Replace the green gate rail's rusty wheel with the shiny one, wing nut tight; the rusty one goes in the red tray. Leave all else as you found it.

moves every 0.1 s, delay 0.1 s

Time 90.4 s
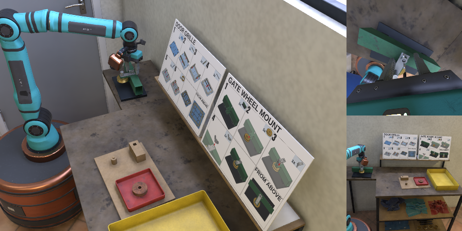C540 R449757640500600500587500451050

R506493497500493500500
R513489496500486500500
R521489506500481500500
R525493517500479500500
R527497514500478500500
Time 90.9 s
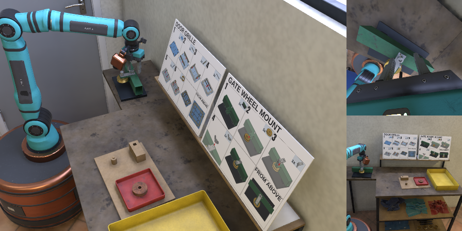C540 R453755640500600500593500464050

R525498500500478500500
R516499481500478500500
R504499471500478499500
R489499473500478499500
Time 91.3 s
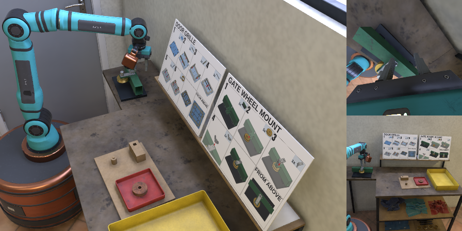C540 R461754640499600500599501488050

R477499482500478499500
R471499502500478500500
R471499521500478500500
R480499535499478500500
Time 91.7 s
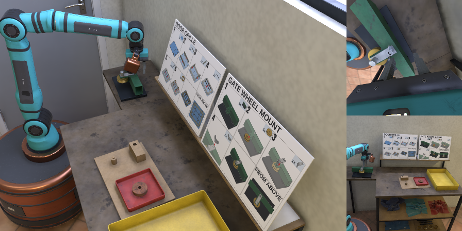C540 R455755636500600500599500513049

R492499542499478500500
R508499536500478500500
R520500524501479500500
R526500503501479500500
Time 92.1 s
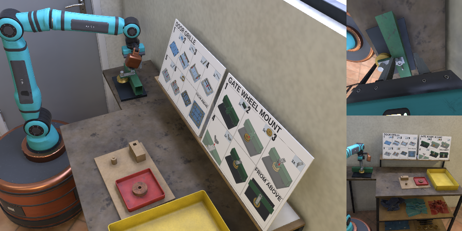C540 R453755647500600499593500537051

R525499486501479500500
R513499474500478500500
R499498471500478500500
R481499479500478499500
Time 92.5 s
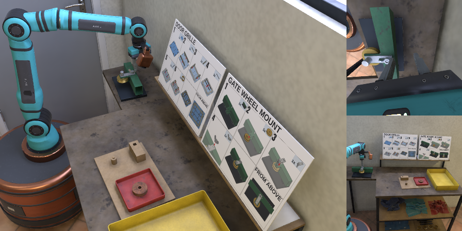C540 R460755644500600500581500558050

R469499492500478499500
R463499510500478499500
R465499524500478500500
R477499533499478500500
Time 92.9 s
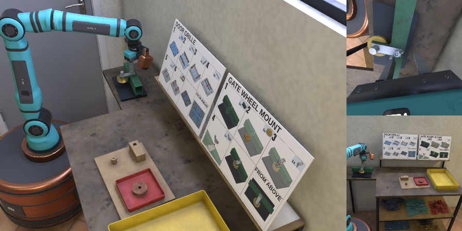C540 R453755641501600500567499574049

R493499534500478501500
R512499525500478500500
R525499512500479501500
R528499495500479500500
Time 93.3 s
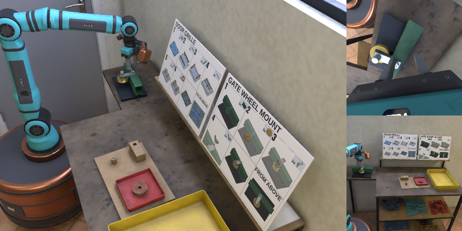C540 R448755650500600500547500588051

R522500482500478500500
R506499473501478499500
R488499473501478499500
R470498481500478499500
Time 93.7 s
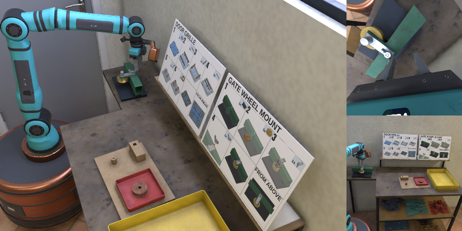C540 R456755647500600500524500597050

R460499492500478500500
R460499507499478500500
R467499519499479500500
R486499527500478500500
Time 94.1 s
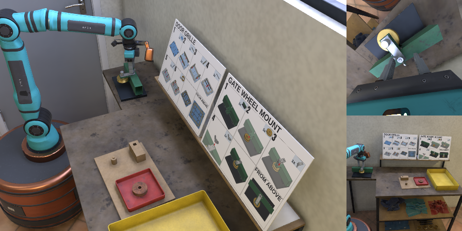C540 R445755644500600500497500600050

R504499527500478500500
R520500519500478501500
R528500507500479500500
R525499491501478500500
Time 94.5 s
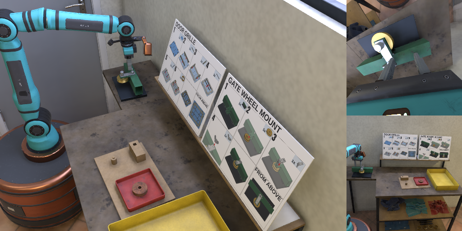C540 R444755651500600499475501597050

R515499477501478500500
R495498468501478500500
R482499467500479500500
R485501474500485499500
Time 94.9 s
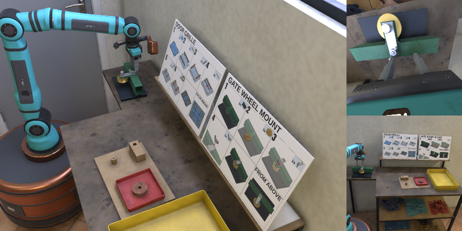C540 R450755645500600500450499586049

R497503484
R505506492
R506507498
R501504500499500500500
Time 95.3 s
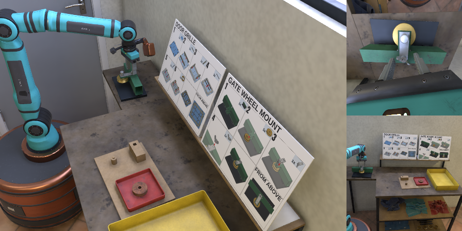C540 R449757640500600501441500581050

hold
hold
R499499500
hold
